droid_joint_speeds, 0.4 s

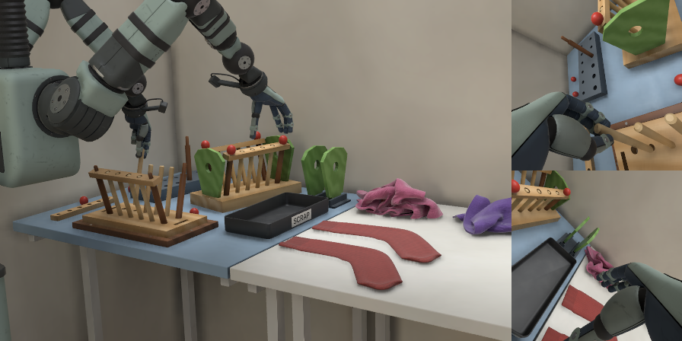R joints 150 33 28 110 38 -4 -23, 541 -240 253, 0 0 -100, 100 1 0, 81, tips 13 -10 103, 18 89 104, 3 90 105, -11 90 102. L joints 150 -10 26 118 33 -22 50, 439 133 177, -23 -3 -97, -75 -64 19, 2, tips 13 -30 104, 21 -48 106, 5 -41 105, -8 -36 47. Torso joints 724. Base. Camera -658 -1449 531, 67 71 -21, 72 -70 -4

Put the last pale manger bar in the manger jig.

[0.00, 0.00, 0.00, 0.00, 0.00, 0.00, 0.00, 0.00, 0.000, 0.000, 0.000, 0.000, 0.000, 0.000, 0.000, 0.000, 0.000, 0.000, 0.000, 0.000, 0.00, 0.01, -0.01, 0.00, 0.00, 0.01, -0.01, 1.00, 0.001, -0.002, -0.001, 0.000, 0.000, 0.000, 0.000, 0.000, 0.000, 0.000, 0.000, 0.000, 0.000, 0.000, 0.000, 0.000]
